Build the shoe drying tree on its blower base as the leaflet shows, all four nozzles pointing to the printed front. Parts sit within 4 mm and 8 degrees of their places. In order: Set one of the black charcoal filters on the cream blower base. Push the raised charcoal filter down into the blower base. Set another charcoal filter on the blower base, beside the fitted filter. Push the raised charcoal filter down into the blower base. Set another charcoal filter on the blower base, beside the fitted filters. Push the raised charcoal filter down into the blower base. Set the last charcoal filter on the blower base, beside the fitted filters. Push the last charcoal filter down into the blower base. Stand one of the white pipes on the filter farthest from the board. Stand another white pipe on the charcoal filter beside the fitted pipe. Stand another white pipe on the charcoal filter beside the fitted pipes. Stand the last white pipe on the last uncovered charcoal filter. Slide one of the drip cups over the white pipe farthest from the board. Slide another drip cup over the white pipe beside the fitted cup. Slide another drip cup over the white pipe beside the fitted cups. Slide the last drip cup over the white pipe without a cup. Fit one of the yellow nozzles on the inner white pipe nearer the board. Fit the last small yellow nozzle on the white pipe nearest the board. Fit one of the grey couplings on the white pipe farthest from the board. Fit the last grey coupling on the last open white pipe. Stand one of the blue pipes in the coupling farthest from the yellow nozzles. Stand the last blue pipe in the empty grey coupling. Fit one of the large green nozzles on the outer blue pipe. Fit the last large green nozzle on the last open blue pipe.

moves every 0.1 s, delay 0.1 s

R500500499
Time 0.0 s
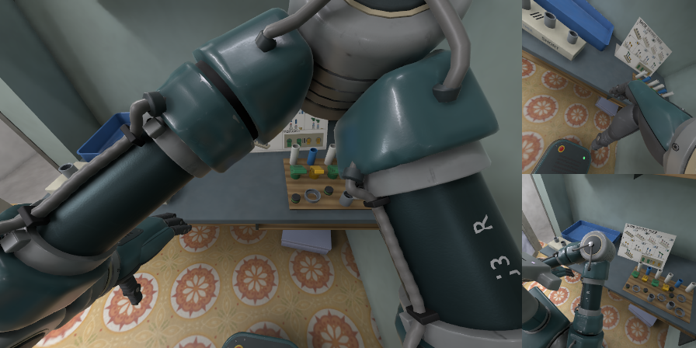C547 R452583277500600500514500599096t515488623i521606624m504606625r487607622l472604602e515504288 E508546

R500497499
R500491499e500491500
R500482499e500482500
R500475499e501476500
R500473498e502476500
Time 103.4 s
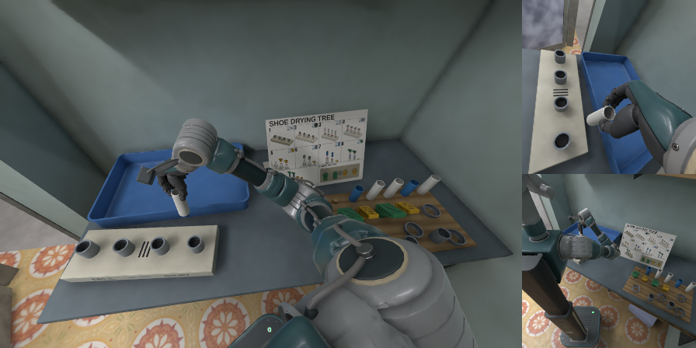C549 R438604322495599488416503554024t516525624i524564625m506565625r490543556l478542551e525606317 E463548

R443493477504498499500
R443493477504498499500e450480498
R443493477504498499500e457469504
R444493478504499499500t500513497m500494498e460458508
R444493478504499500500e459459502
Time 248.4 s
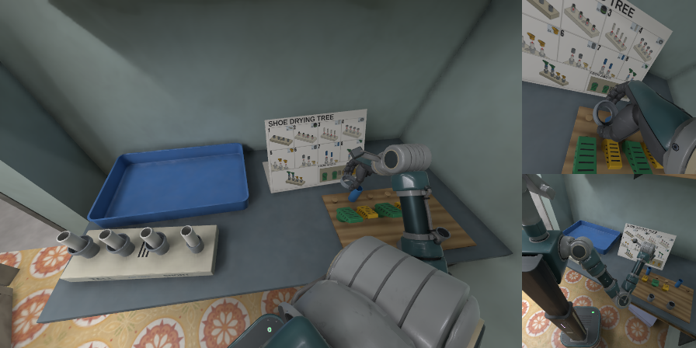C549 R573622351485599495510507599051t515513624i524580625m506580625r490542556l478542551e585616259 E463548

R455498497502480503500
R455498497502480502500
R455498496502479502500
R455497496502479501500
R455497495502480501500
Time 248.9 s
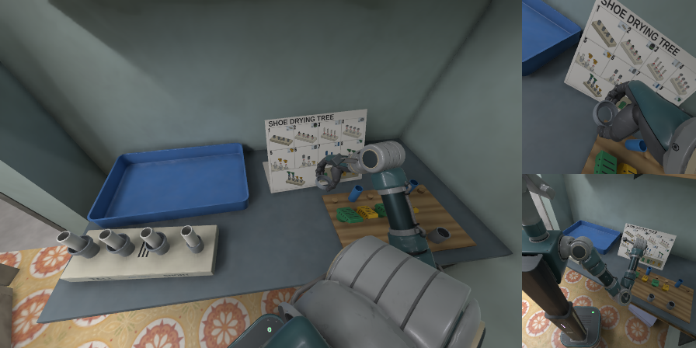C549 R551622350485598492474504597051t515513624i524580625m506580625r490542556l478542551e584616262 E463548

R454497495502480501500
R454497494503480501500
R455496493503480501500
R455496492503480501500
R455496492503479501500
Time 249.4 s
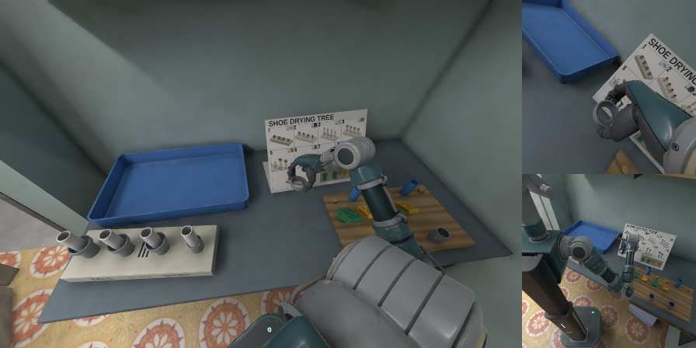C549 R526621347487599491440500580051t515513624i524580625m506580625r490542556l478542551e583614273 E463548

R455496491503479500500
R456495490502480500500
R456494489502480500500
R456494488502480500500
R456494487503480500500
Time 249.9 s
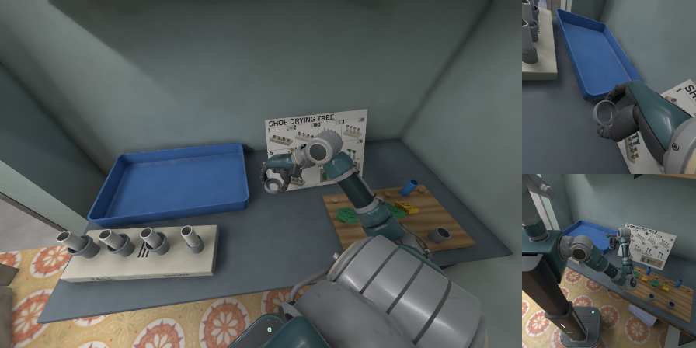C549 R504619342491599490415498553051t515513624i524580625m506580625r490542556l478542551e579611287 E463548

R456494485503480499500e481497529
R457493483502479499500
R457492482502479500500
R459491481502479500500
R458490476501480500500
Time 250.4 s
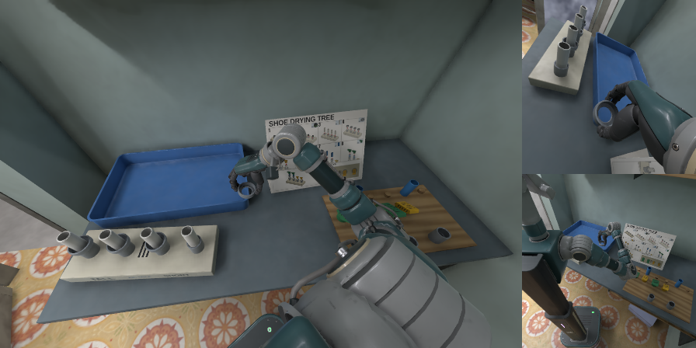C549 R483616335496600492402498520051t515513624i524580625m506580625r490542556l478542551e568609302 E463548

R457488471501480499500e461502523
R457487465501482499500e457504520
R458485460501485499500e456503516
R460484458501489500500e457503513
R463483459501493500500e457502509
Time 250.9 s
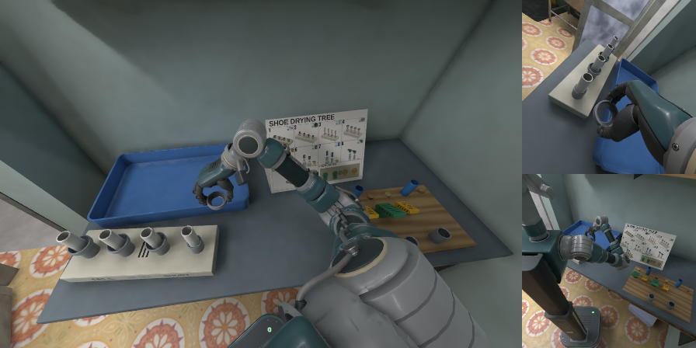C549 R463610319501600493401500489051t515513624i524580625m506580625r490542556l478542551e546610311 E463548

R467487463e461503505
R471492468
R479502476
R488511486
R496513494
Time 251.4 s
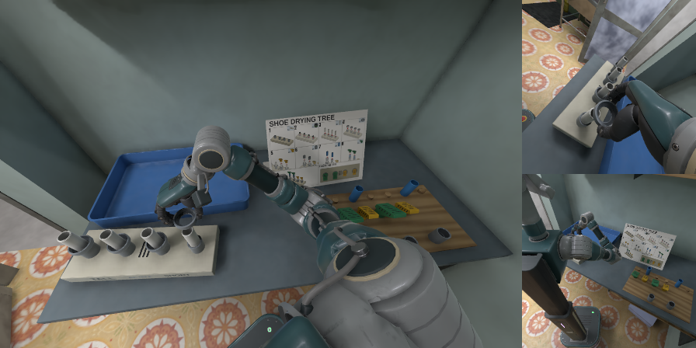C549 R450606305502600494401501485051t515513624i524580625m506580625r490542556l478542551e533611313 E463548

R499508498
hold
hold
hold
hold
hold
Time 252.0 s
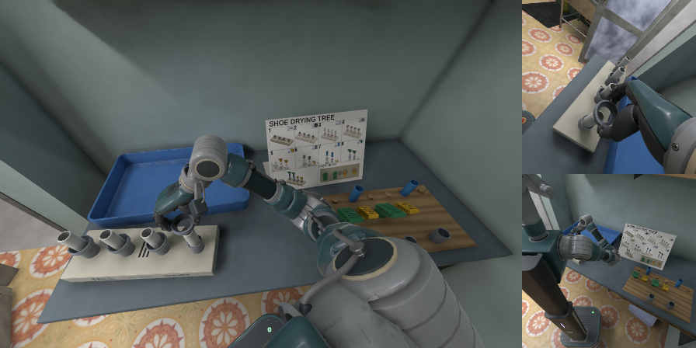C549 R448610304501600493401500485051t515513624i524580625m506580625r490542556l478542551e533613311 E463548

hold
R500500498
R501500497
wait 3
R500503497
R500508496501500499500
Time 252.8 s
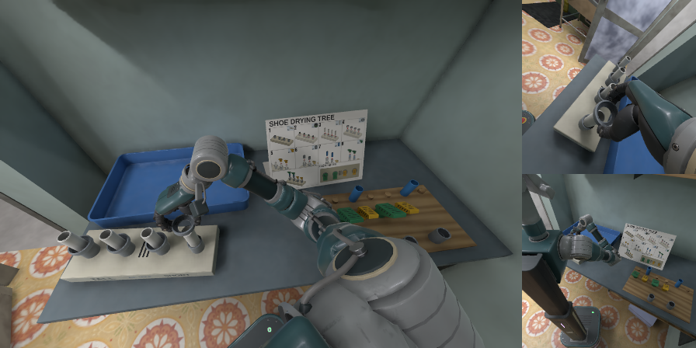C549 R449611303501600493401500486051t515513624i524580625m506580625r490542556l478542551e534613311 E463548

R501510496501500498500
R500510497
R500509498
R500508499
R500507499t502515498i500492499m499493498r500501500
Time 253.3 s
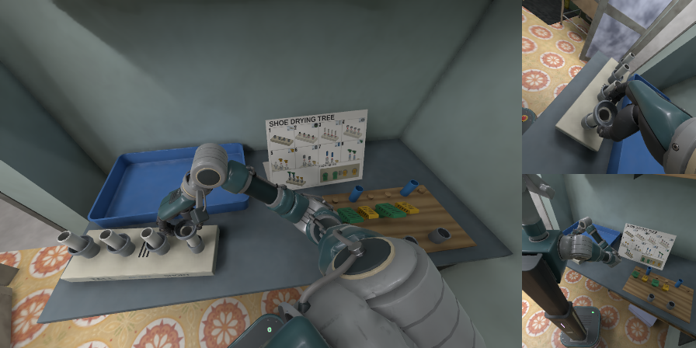C549 R449615303503600494401502486051t515513624i524580625m506580625r490542556l478542551e536615309 E463548

R500508499
R500512498
R500517498
R500521498
R501523499
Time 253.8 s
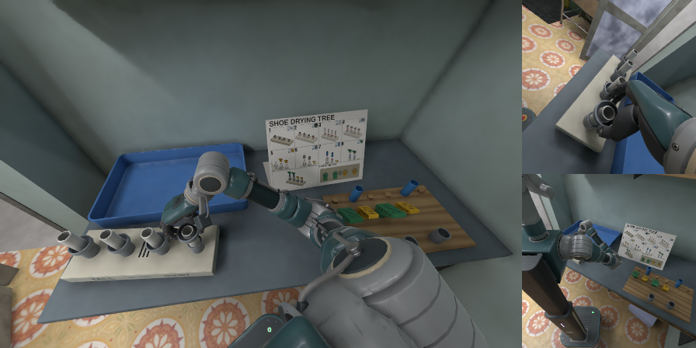C549 R449621303503600494401502485051t515513624i524580625m505580625r490543556l478542551e538616307 E463548

R501522499
R500520499
R500517498
R500515498
R500511499
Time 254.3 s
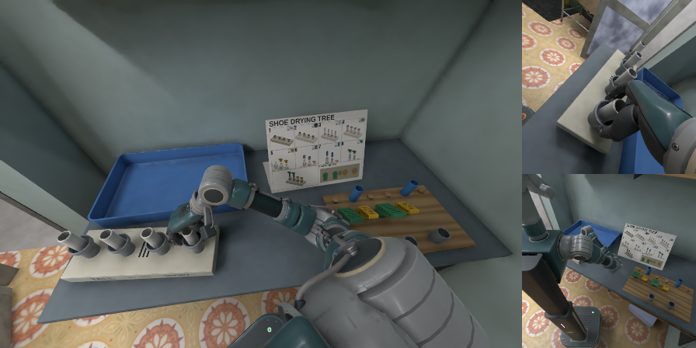C549 R449632303503600494401502485051t516514624i524580625m505580625r490543556l478542551e543619302 E463548

R500508499
hold
R500501498
hold
Rt500514498m501493499
hold
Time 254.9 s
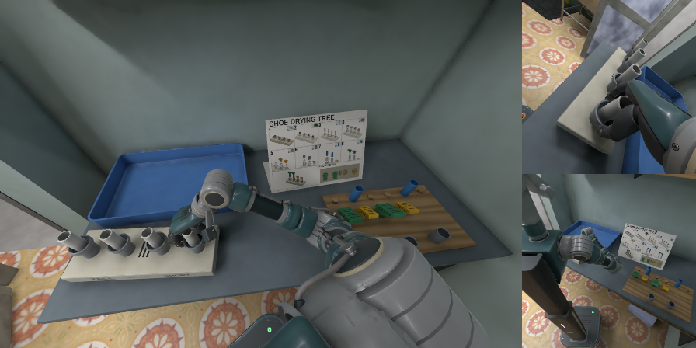C549 R449634303503600494401502485051t515514624i524580625m505580625r490543556l478542551e544619302 E463548

hold
Rt500507500i500496500m500496500
Rt501500500i499500500m499500500
Rt501499500i500501500m499501500
Rt501499500i500502500m500501500
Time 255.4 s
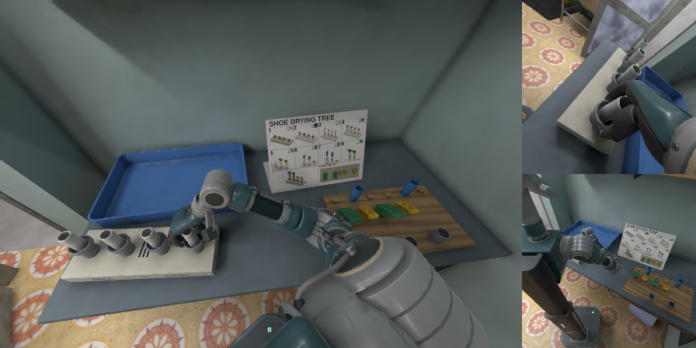C549 R449634303503600494401502485055t515512624i524582625m505582625r490543556l478542551e544619302 E463548

Rt500498500i500502500m500502500
Rt500497500i500503500m500503500
Rt500492500i500507500m500509500r500499502l500499503
Rm501507500r500498506
Rm501504500r500499505l501498506
Rl500499504
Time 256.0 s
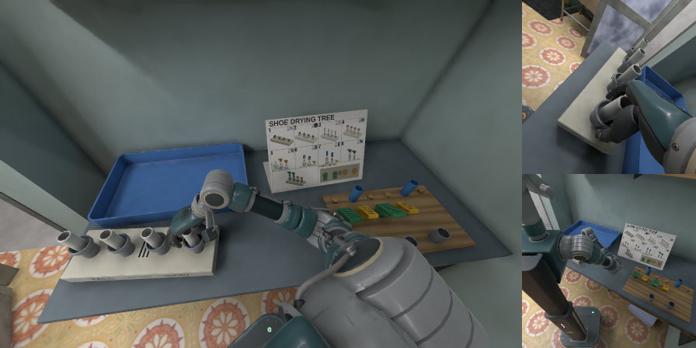C549 R449634303503600494401502485070t515505624i524589626m506590625r490541560l478540553e544619302 E463548

R500492499r500500502l500500503e496501500
R500479499r500500502l500500502
R499464498r500500502
R500453499r500500502l501500502
R506451506r500500502
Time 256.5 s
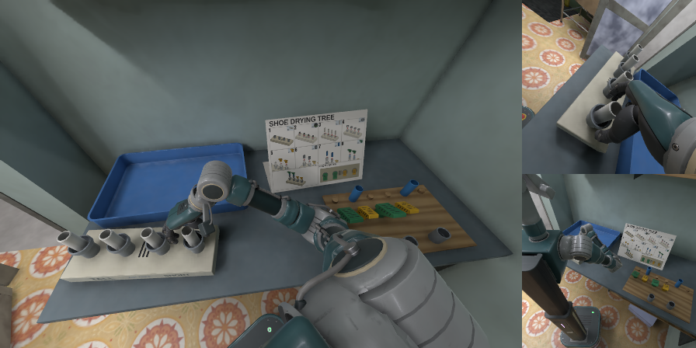C549 R449625303503600494401502485071t515504624i524589625m506590625r490541564l478539558e541618304 E463548

R517457519l501500501
R528471532r500499501
R536487540501501500500r500499501e532486507
R540499542503501501500e541491498
R543505540504502502500
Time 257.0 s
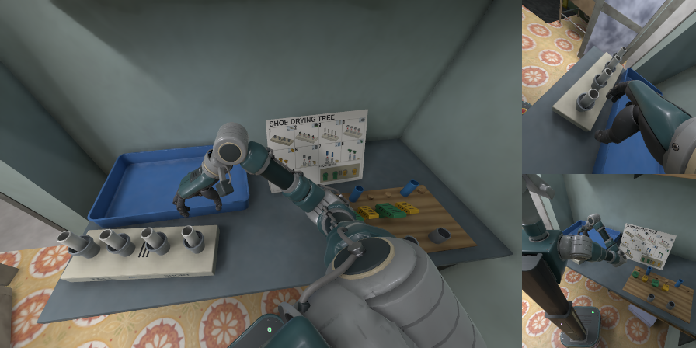C549 R461610316502600495401502486071t515504624i524589625m506590625r490540566l479539559e544610312 E463548

R546506536506503502500
R550507532507504503500
R553507527508505503500e552492473
R555507523508505503500e549495466
R556507519508505503500e542498461
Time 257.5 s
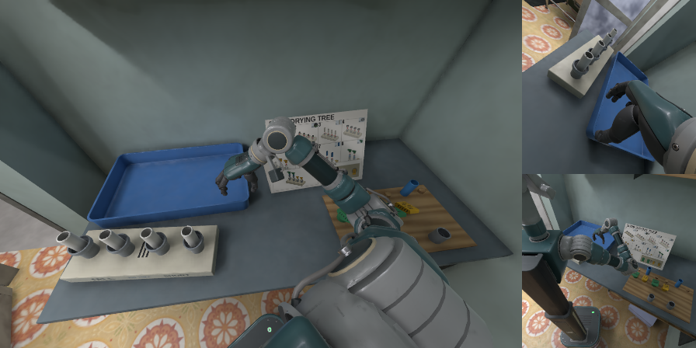C549 R488613335496600507400497493071t515504624i524589625m506590625r490540566l479539559e574605301 E463548

R558507517508505503500e535502457
R559507514508505502500e526507454
R559507511508505502500e519510454
R560508509507504501500e513511456
R560508508506503501500
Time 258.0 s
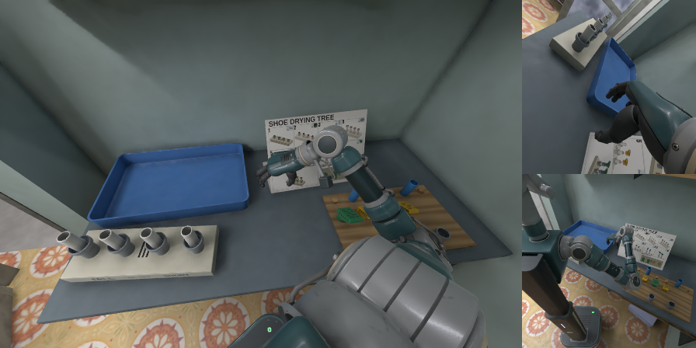C549 R517616343492597521400492499071t515504624i524589625m506590625r490540566l479539559e587608279 E463548

R560508506506502501500
R560508505506502501500
R560508503505501500500
R560508501505499499500
R559508500504498499500
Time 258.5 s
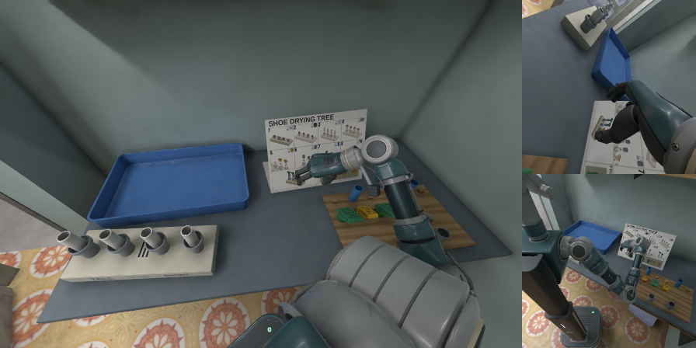C549 R544619346491595530400490500071t515504624i524589625m506590625r490540566l479539559e589610266 E463548

R559508499503498499500
R560508498503497498500
R560507496503496498500
R559507495503496498500
R559507494502495498500e515481498
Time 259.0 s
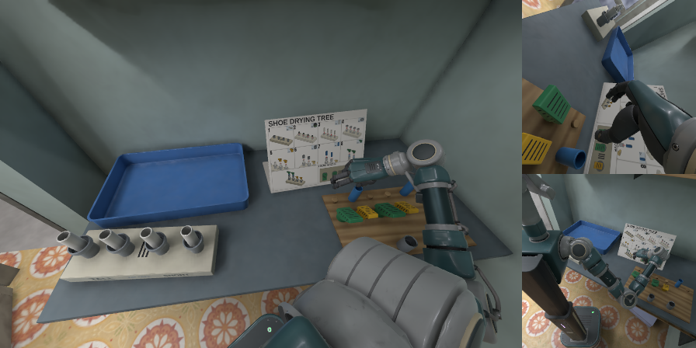C549 R574622346490593535401492494071t515504624i524589625m506590625r490540566l479539559e592608259 E463548

R559507494502495498500e519475499
R559507493502496498500e518475502
R559507493503496498500
R559507493503496498500e515475510
R557506493e517469513
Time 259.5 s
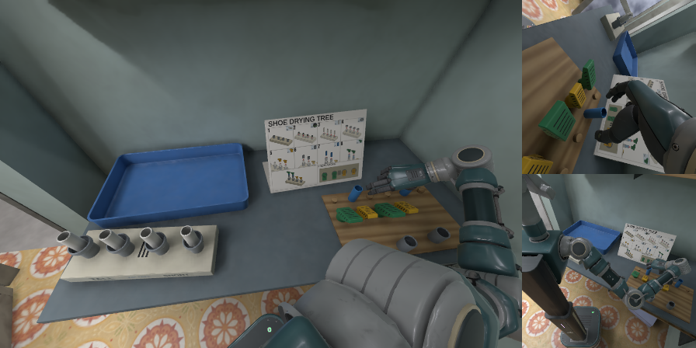C549 R607626343488591539401494484071t515504624i524589625m506590625r490540566l479539559e601595260 E463548

R555506493501499499500e514469518
R548507494501499499500
R539512495
R526516497
R513519498
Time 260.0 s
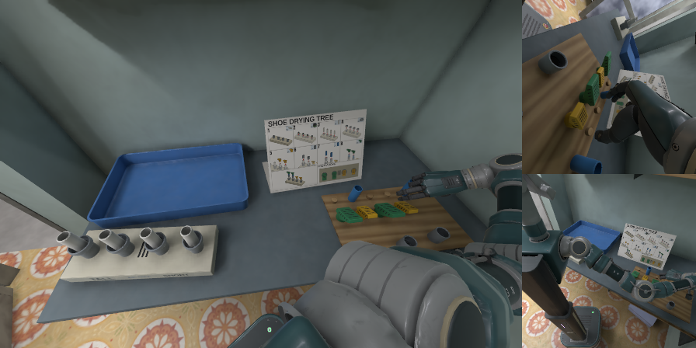C549 R629630341487591540402494483071t515504624i524589625m506590625r490540566l479539559e605585268 E463548

R503516499499500498500
hold
hold
hold
hold
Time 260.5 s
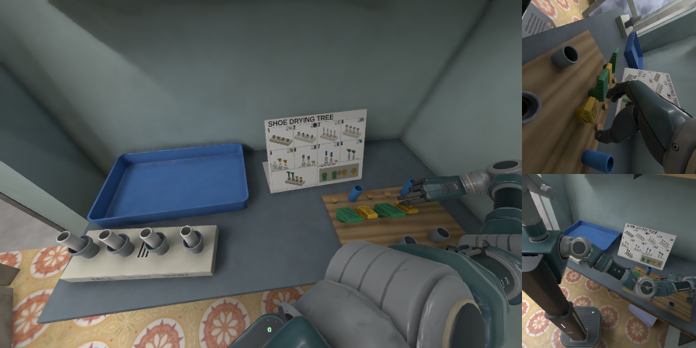C549 R631635341489591539402495483071t515504624i524589625m506590625r490540566l479539559e604584271 E463548

hold
hold
hold
R496499500
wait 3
Rt500505500i500496500m500496500
R498499500t500511500i500490500m500490500
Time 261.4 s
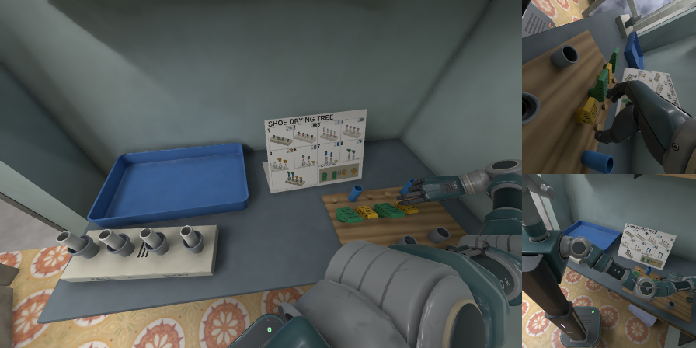C549 R631635341489591539402495483071t515504624i524589625m506590625r490540566l479539559e604585271 E463548

Rt500512500i500488500m500488500
Rt500503500i499499500m500499500
Rt500499500i500499500m500499500
Rt500503500i500497500m500497500
Rt500504500
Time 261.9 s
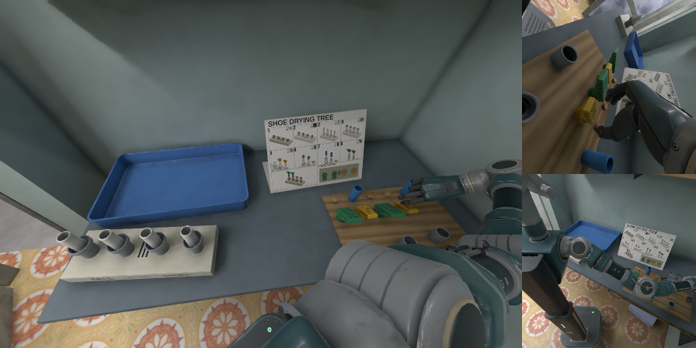C549 R631635341489591539402495483052t515513624i524580626m506580626r490540566l479539559e604585271 E463548

Rt500501500i500499500m500499500
Rt500506499i499497499m500497499r500500499l500500499
Rt500501500i500499500m500499500r501500500l500499500
R498503499t500506499i500496499m500496499r500500499l500500499
R499511498t500499500i500501500m500501500r500500501l500500501
R499518497500499500500m500501500
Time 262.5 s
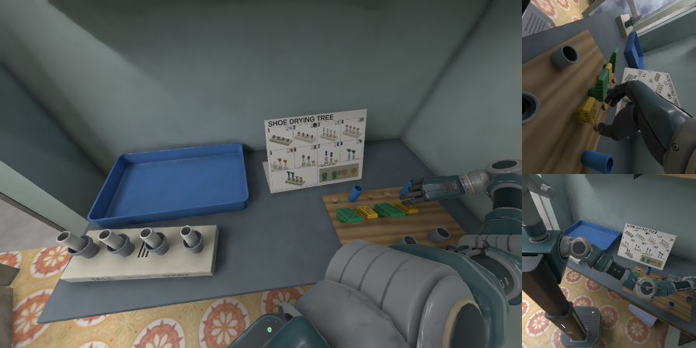C549 R631636341489591539402495483040t515519624i524575625m506575625r490540565l479539559e604585272 E463548

R499522497
R498521498
R497517499
R497511499
R498505499
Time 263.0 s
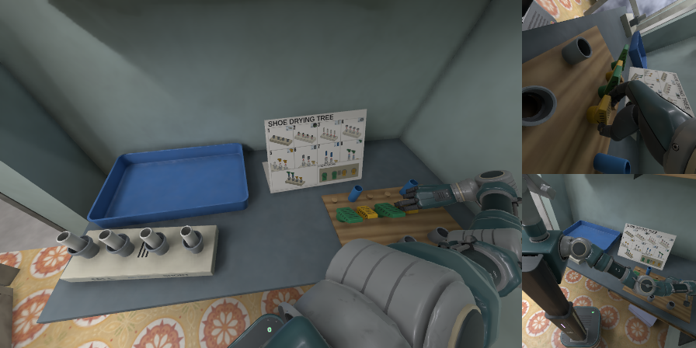C549 R632645340488591539402495482044t515518624i523577625m506577625r490540566l479539560e602587275 E463548

hold
hold
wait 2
Rt500504500i500496500m500496500
Rm500495500
Rt500504500i500496500
